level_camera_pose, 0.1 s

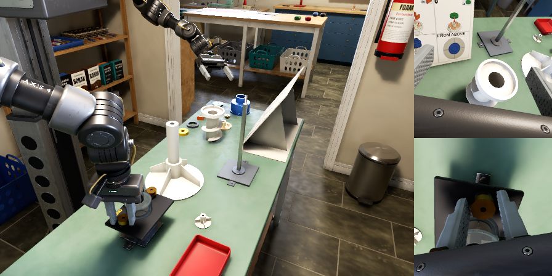R -190 510 479, 0 100 0, -100 0 3, 33. L 62 371 1140, 42 41 -81, -84 -17 -52, 110. Base. Camera 1356, 1 51 86, 100 -2 0
R453627370500600500400500503033 L516593535542541419416483448110 B500500500

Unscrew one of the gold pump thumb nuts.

R452627370500600500414500552033 L515593535
